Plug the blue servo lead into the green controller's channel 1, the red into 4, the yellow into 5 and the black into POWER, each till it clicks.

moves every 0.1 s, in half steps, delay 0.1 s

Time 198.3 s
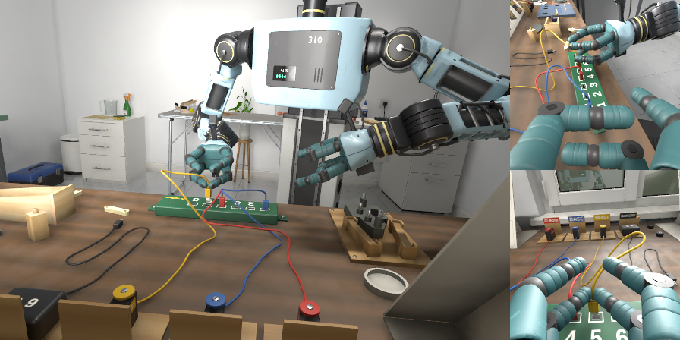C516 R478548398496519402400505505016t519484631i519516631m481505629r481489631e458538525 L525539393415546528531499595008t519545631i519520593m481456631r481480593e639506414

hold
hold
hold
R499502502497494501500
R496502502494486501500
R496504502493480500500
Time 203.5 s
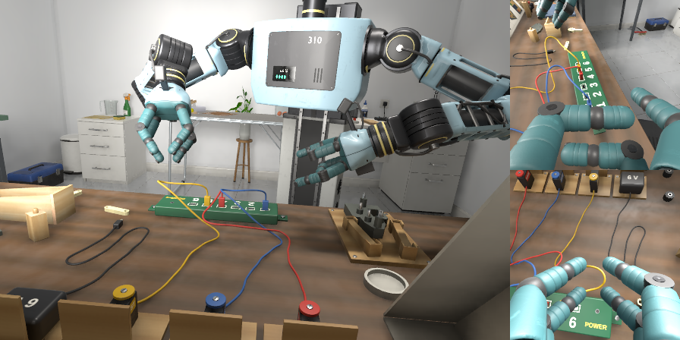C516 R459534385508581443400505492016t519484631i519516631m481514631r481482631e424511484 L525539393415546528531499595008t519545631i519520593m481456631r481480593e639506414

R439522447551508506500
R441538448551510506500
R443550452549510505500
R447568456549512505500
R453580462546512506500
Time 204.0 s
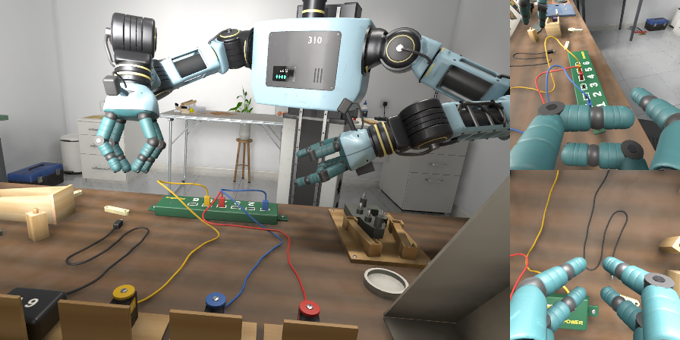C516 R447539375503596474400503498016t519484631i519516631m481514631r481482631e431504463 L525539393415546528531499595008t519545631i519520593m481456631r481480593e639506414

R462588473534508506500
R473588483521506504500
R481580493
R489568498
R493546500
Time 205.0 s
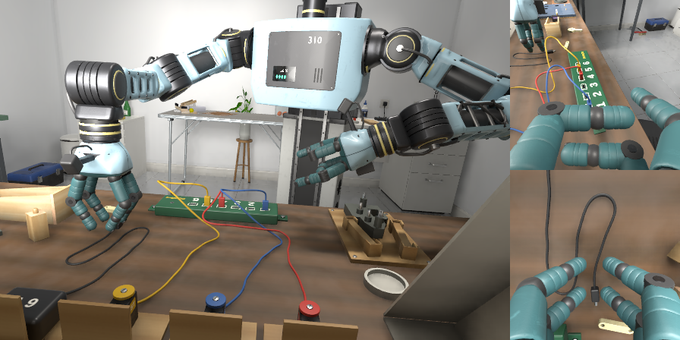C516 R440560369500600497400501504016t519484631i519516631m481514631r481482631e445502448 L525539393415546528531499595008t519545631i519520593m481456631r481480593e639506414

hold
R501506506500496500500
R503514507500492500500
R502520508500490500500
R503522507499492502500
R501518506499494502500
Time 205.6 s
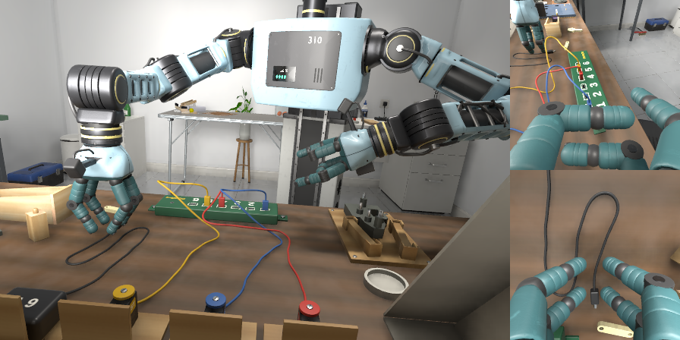C516 R440562370500600497400500501016t519484631i519516631m481514631r481482631e446502448 L525539393415546528531499595008t519545631i519520593m481456631r481480593e639506414

R501516503
R501512503
R501510503
hold
Rr500499500
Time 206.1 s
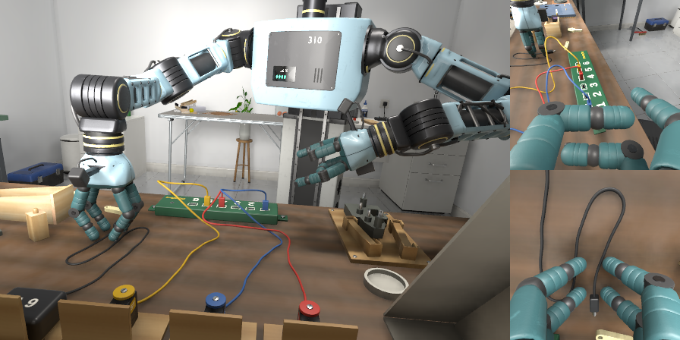C516 R440565370499600496400499499016t519484631i519516631m481514631r481482631e446504448 L525539393415546528531499595008t519545631i519520593m481456631r481480593e639506414

hold
hold
Rm500487496r500511498
hold
Rm500489497r500510499
Rm500494498r500505499
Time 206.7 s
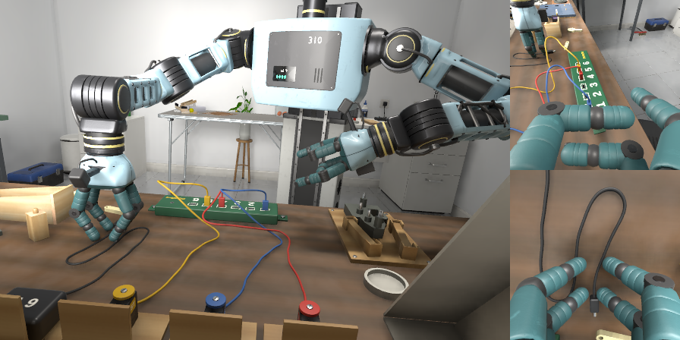C516 R440566370500600497400499499016t519484631i519516631m481506629r481487630e446504448 L525539393415546528531499595008t519545631i519520593m481456631r481480593e639506414

Rm500495498r500503500
Rr500505499
hold
hold
hold
R500486504
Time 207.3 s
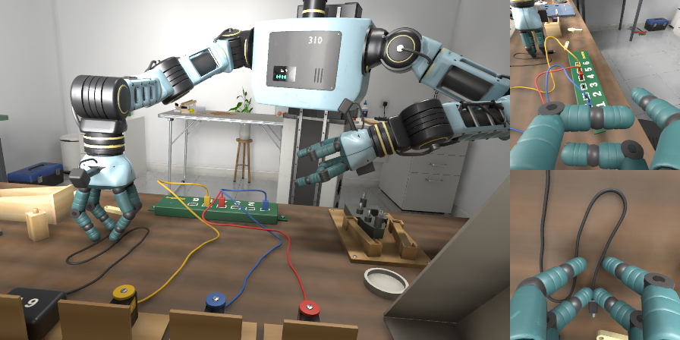C516 R440566370500600496400500499016t519484631i519516631m481505629r481490630e446504448 L525539393415546528531499595008t519545631i519520593m481456631r481480593e639506414

R501470506497500501500e480490509
R506452509484496499500
R512440515471490498500
R516438522459486497500
R520438527454486497500
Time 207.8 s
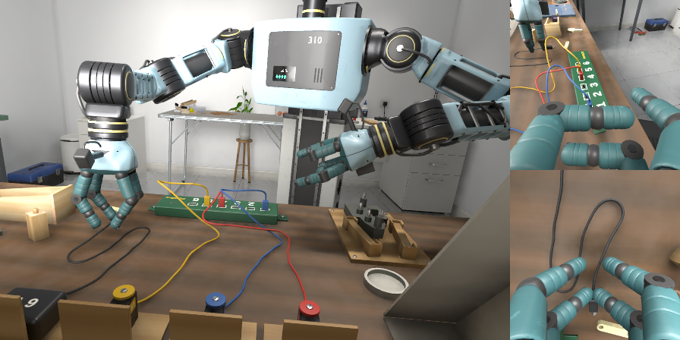C516 R441559371500599488400499496016t519484631i519516631m481505629r481490630e440504453 L525539393415546528531499595008t519545631i519520593m481456631r481480593e639506414

R523442531453486496500
R525446535451486495500 L500498500
R527452536451488495500 L490486489
R527456539449490494500 L477474476498498499500
R526460541450492492500 L457466453497488501500
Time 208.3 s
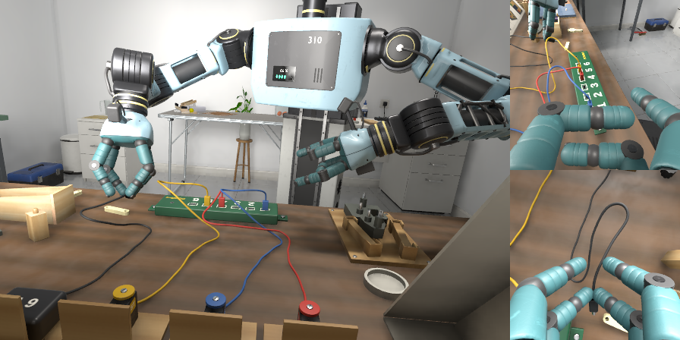C516 R446548376504590457401498488016t519484631i519516631m481505629r481490630e428509472 L524538393415546528531499595008t519545631i519520593m481456631r481480593e639506414

R525464542450492492500 L437470436497476501500
R526470545449494491500 L420486432500464500500
R526476545449498491500 L411504438500454500500
R526482548449500491500 L412520455499452502500
R526486548448504493500 L422526474496456502500
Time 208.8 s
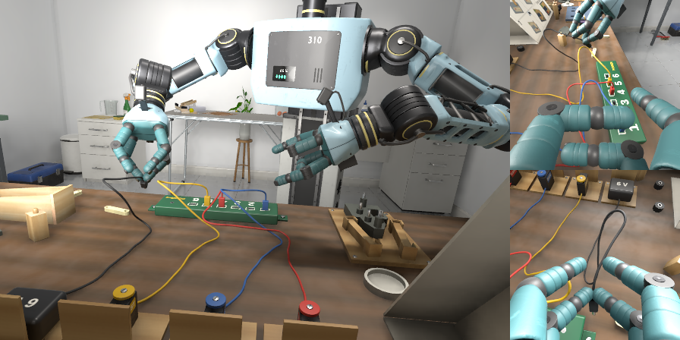C516 R451542383509571430401498485016t519484631i519516631m481504629r481490630e422512492 L511536381412546512513499599008t519545631i519520593m481456631r481480593e629513408

R526492548448506493500 L447520487496468502500
R525496547448506493500 L470510495
R526502545449508494500
R524508544449510494500e555552588 L497502501500496500500
R522514543448512495500 L501500503
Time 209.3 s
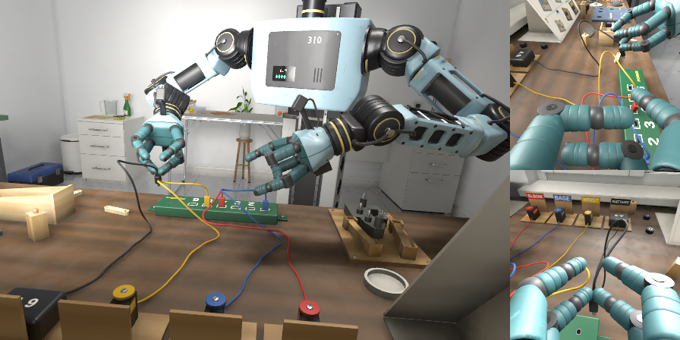C516 R455540391509543410401499490016t519484631i519516631m481504629r481490630e424515511 L502539378411546496496501600008t519545631i519520593m481456631r481480593e623518407

R519518541450514496500
R515524540449516498500
R510532540452520500500
R506540535461518501500
R503544528471516500500
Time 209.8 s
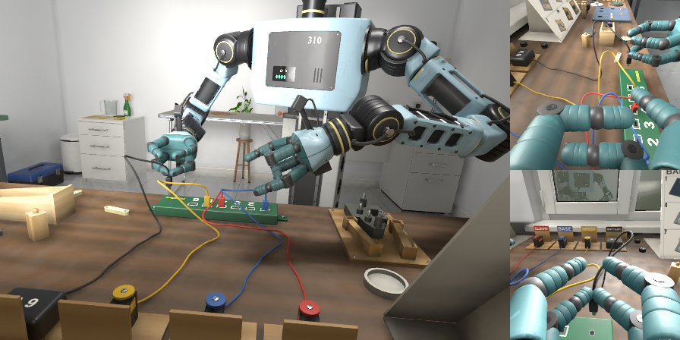C516 R459543398501511401400500499016t519484631i519516631m481504629r481490630e446531527 L502539378411546496496500600008t519545631i519520593m481456631r481480593e623519407

R503534518483510501500
hold
hold
hold
hold
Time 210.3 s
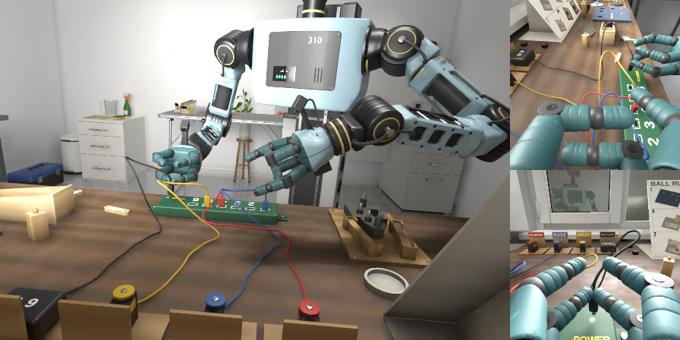C516 R459548401496501400400500504016t519484631i519516631m481504629r481490630e467538531 L502539378411546496496500600008t519545631i519520593m481456631r481480593e623519407

hold
R502502501501500498500
R504504500503500499500
R504506500504500498500
R504506500504502498500
R502506501
hold
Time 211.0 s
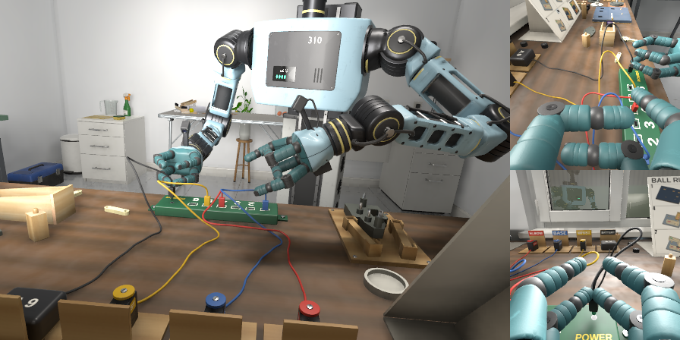C516 R459549400495503400400501505016t519484631i519516631m481504629r481490630e467538531 L502539378411546496496500600008t519545631i519520593m481456631r481480593e623519407

R499506502
R499508502
R499510502
R501510503
R501512503
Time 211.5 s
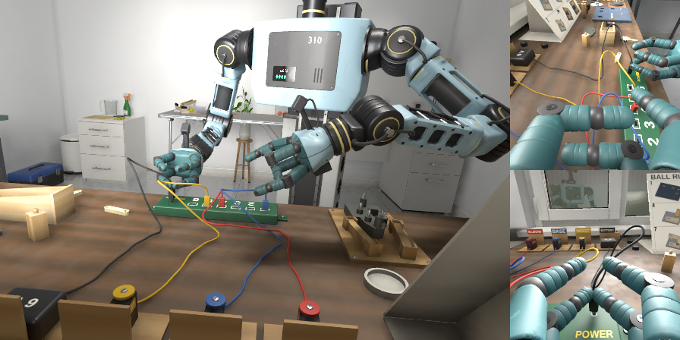C516 R459550400495503400400501505016t519484631i519516631m481504629r481490630e468539531 L502539378411546496496500600008t519545631i519520593m481456631r481480593e623519407

R502516501m500495497
R500518500m500493497
R500518500
R499516502m500493497
hold
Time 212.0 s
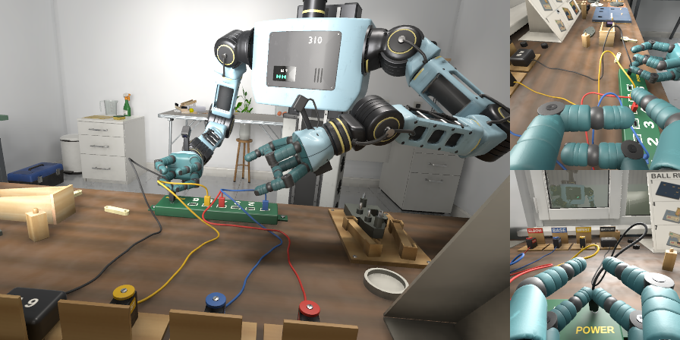C516 R460552400495502400400501505016t519484631i519516631m481504628r481490631e470539531 L502539378411546496496501600008t519545631i519520593m481456631r481480593e623519407

hold
R500504500
hold
hold
hold
hold
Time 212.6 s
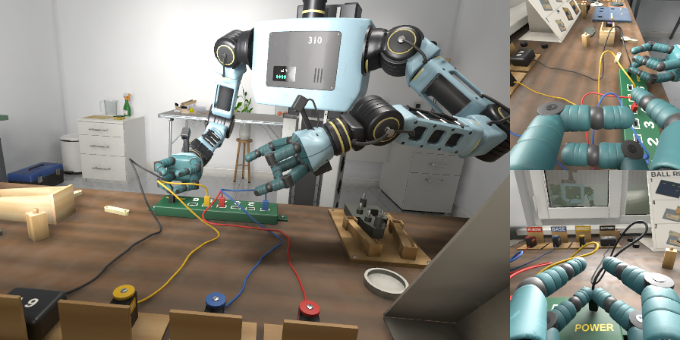C516 R459553400495503400400501505016t519484631i519516631m481503629r481490631e470539531 L502539378411546496496501600008t519545631i519520593m481456631r481480593e623519407

Rm500511503r500492500
Rm500512503r500494499
Rm500512503r500494499
Rm500512502r500493499
R501498503m500505501r500496501
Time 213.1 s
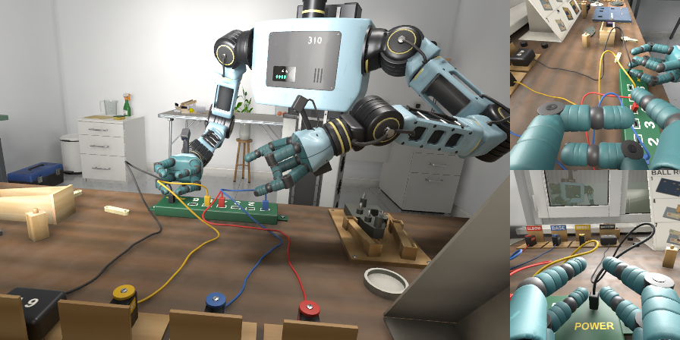C516 R459553400495503400400501505016t519484631i519516631m481514631r481484630e470539531 L502539378411546496496500600008t519545631i519520593m481456631r481480593e623519407

Rm500500499r500498501
Rm500497499
hold
Rm500498500
hold
Rm500499500
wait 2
R501494517t500488500i500513500m500514500r500490501 L512486500t500492500i500460534m500507500r500540534
R501486532503500499500t500479500i500521500m500523500r500482501 L523472501i500444537r500556537
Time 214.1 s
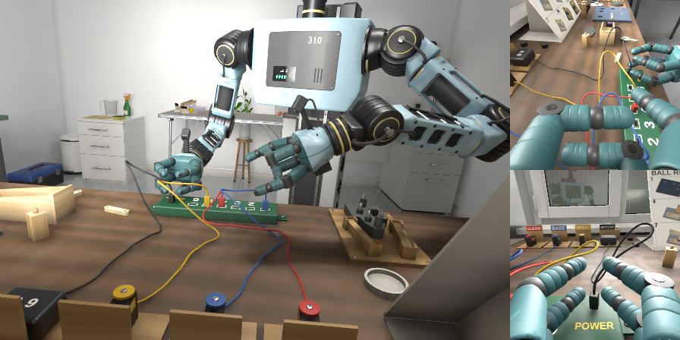C516 R459553400495503400400501505016t519484631i519516631m481514631r481481631e470539531 L502539378411546496496500600008t519545631i519520593m481456631r481480593e623519407

R503470547512500500500m500521500 L533458500i500454531r500546531
R501452553522500500500r500488500 L539450502i500465512r500536512
R502436549530500498500e378428542 L540450500i500483503r500517503
R501424539535500497500t500499500e354418520 L538452501
R503422525534500498500 L533458500
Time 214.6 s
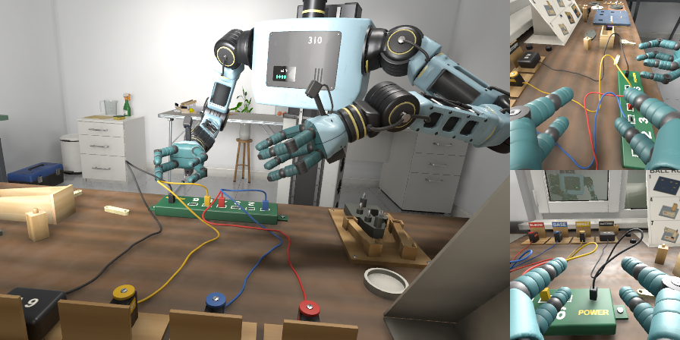C516 R459547408495512401400501505056t519463631i519536631m481536631r481464631e461532539 L508532377411546496495501600053t519537631i519468631m481462631r481533631e628513407

R503430514530498498500i500501500 L529464500
R505452508520498499500 L521474501
hold
R503490502504500500500 L505492503
hold
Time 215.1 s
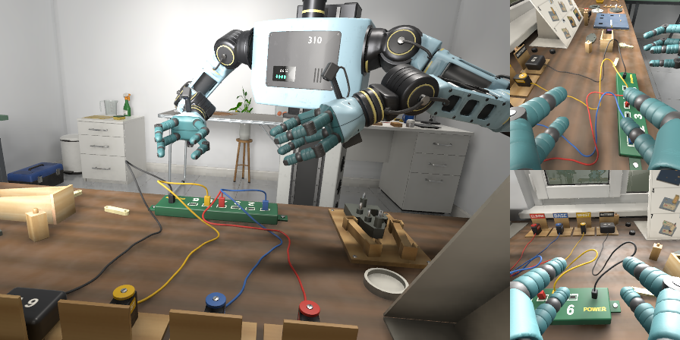C516 R460536411496530405400502505058t519463631i519537631m481537631r481463631e440520537 L513525377411546496496501600057t519537631i519463631m481463631r481537631e633507407

hold
hold
hold
hold
hold
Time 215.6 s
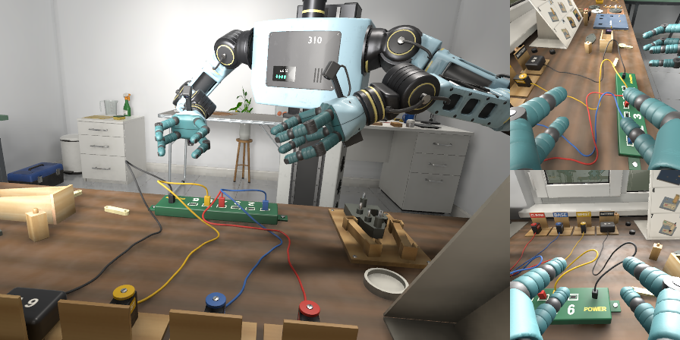C516 R460536411495531405400501505058t519463631i519537631m481537631r481463631e440520537 L513525377411546496496500600057t519537631i519463631m481463631r481537631e633506407

hold
hold
hold
hold
hold
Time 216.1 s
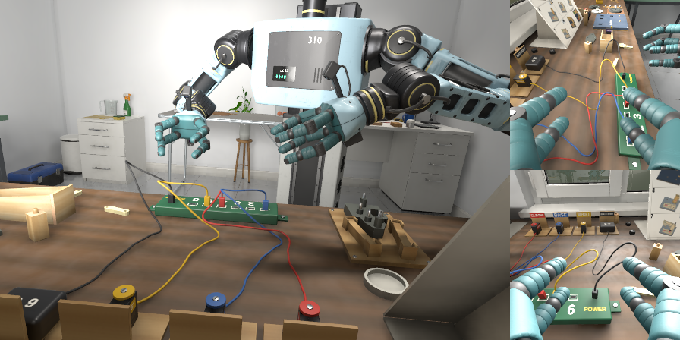C516 R460536411495531405400501505058t519463631i519537631m481537631r481463631e440520537 L513525377411546496496500600057t519537631i519463631m481463631r481537631e633506407

done
